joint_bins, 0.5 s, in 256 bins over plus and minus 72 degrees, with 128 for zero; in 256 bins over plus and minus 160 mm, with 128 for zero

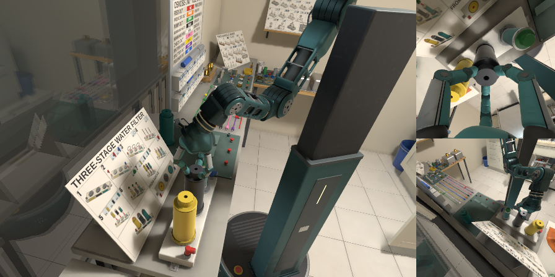R joints -116 33 82 -20 -80 -151, -114 488 203, 1 -1 -100, -11 -99 1, 33, tips 0 -24 150, 22 13 151, -21 12 150. Torso joints 839. Base. Camera -634 664 697, 77 -30 -56, -31 -95 9

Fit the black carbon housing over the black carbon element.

122 144 99 94 94 208 30 128 125 130 131 129 132 125 131 131 128 128 128 128
